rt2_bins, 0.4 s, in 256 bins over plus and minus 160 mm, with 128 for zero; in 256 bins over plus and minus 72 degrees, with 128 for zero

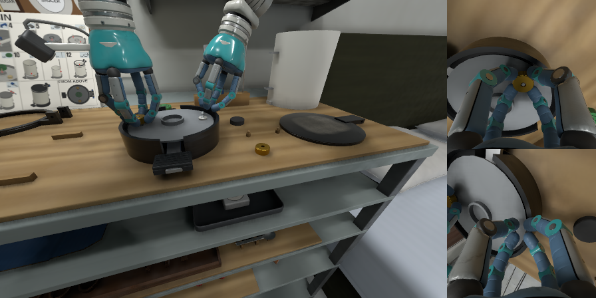R 510 30 68, -23 37 -90, -25 -92 -31, 12, tips 0 -13 123, 13 0 123, 0 13 123, -13 0 123. L 446 157 63, 0 0 -100, -9 100 0, 21, tips 0 18 124, 15 0 124, 0 -16 124, -19 0 123. Base. Head 0 32. Camera 166 0 165, 85 0 -52, 0 -100 0

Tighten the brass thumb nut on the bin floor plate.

0 128 128 128 128 128 128 204 128 128 128 129 128 129 128 128 128 128 128 128 128 128 126 128 128 128 252 128 105 112 100 128 102 128 157 102 159 128 103 128 128 128 128 128
